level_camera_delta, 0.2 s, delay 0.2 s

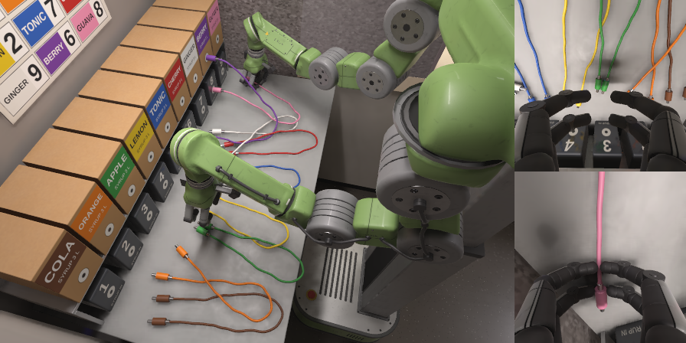R -44 860 1007, -6 100 5, -65 0 -76, 2, tips 19 -10 132, 18 8 133, -18 16 131, -18 -16 131. L -161 723 382, -10 99 3, -28 0 -96, 24, tips 18 20 131, 18 -20 131, -18 -20 131, -18 20 131. Base. Camera 1721, -3 83 56, 100 4 0

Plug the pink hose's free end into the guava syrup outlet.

R500493500500500500498t500520484i500470474m500471479r500530479 L500500500500500500499t500500500i500500500m500500500r500500499 B500500500
